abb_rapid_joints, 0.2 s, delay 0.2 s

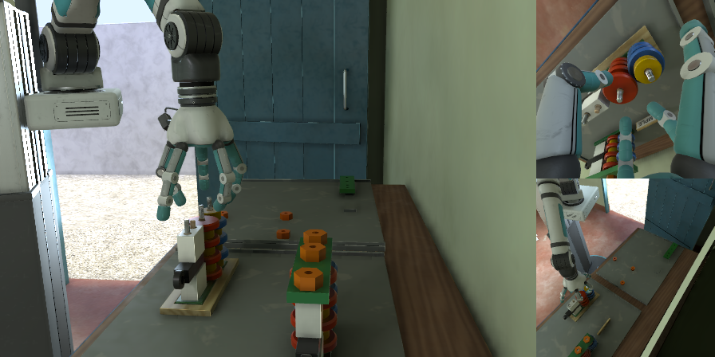R joints 67 44 86 0 49 -41, 301 -560 156, 0 0 -100, 90 -43 0, 61, tips 0 -39 146, 93 -30 144, 23 31 146, -23 31 146, -92 -30 144. Torso joints 771. Base. Camera 213 -1340 358, 24 95 -22, 97 -25 -3
MoveAbsJ [66.7,44.4,86.4,0.1,48.9,-41.0], vmax, fine, tool0;
g_MoveTo 61.2;
Set_thumb [0.0,-38.6,146.1];
Set_index [92.9,-30.1,143.6];
Set_middle [22.8,31.2,146.3];
Set_ring [-22.6,31.2,145.9];
Set_little [-92.0,-30.2,143.5];
Set_torso [771.4];
Set_base [0.0,0.0,0.0];

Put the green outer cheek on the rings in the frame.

MoveAbsJ [58.8,38.7,93.3,0.1,47.8,-33.1], vmax, fine, tool0;
g_MoveTo 68.8;
Set_thumb [0.0,-42.0,146.0];
Set_index [111.6,-35.8,130.3];
Set_middle [25.5,34.9,146.3];
Set_ring [-24.9,34.0,145.9];
Set_little [-108.5,-35.8,132.2];
Set_base [-0.1,0.2,0.0];
